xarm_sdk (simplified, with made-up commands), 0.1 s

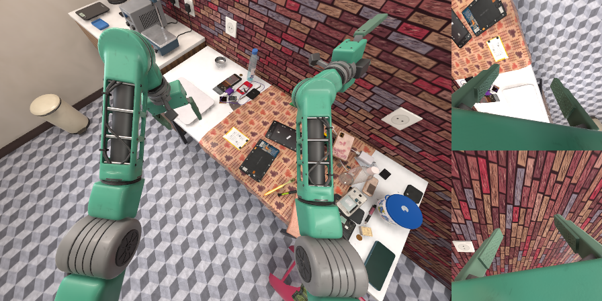R 742 -325 466, 75 -65 12, 19 38 91, 104. L 538 196 291, 5 -19 -98, -36 91 -19, 104. Base. Head 8 67. Camera 258 8 730, 39 6 -92, 14 -99 0
right.set_servo_cartesian([741.6, -325.1, 466.4, 82.5, 23.9, 45.8])
right.set_gripper_position(850)
left.set_servo_cartesian([538.1, 196.4, 290.8, -168.9, -1.1, -158.7])
left.set_gripper_position(850)
base.move(0.0, 0.0, 0.0)
head.move(8.1, 66.6)

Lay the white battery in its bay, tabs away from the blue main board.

right.set_servo_cartesian([772.6, -264.0, 477.8, 71.2, 34.3, 52.9])
left.set_servo_cartesian([534.5, 185.6, 283.1, -167.1, 0.7, -167.7])
base.move(0.1, 0.2, 0.0)
